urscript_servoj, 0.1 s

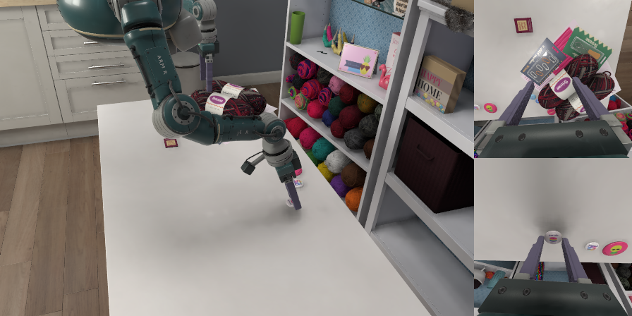R joints 6 36 -18 81 30 -59 19, 353 -324 43, 34 -5 -94, 12 99 -1, 37. L joints 40 50 -67 126 55 -93 68, 240 170 163, 0 0 -100, 0 100 0, 80. Torso joints 640. Camera -43 -1083 737, 25 79 -56, 96 -29 2
servoj([0.0984, 0.6247, -0.3164, 1.4141, 0.5205, -1.0230, 0.3236]) # right
rq_move(137) # right
servoj([0.7024, 0.8784, -1.1769, 2.1941, 0.9679, -1.6165, 1.1917]) # left
rq_move(0) # left
set_torso([0.640])

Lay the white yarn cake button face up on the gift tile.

servoj([-0.0441, 0.6037, -0.3490, 1.6519, 0.4091, -1.0761, 0.4243]) # right
rq_move(168) # right
servoj([0.7018, 0.8789, -1.1772, 2.1950, 0.9665, -1.6159, 1.1922]) # left
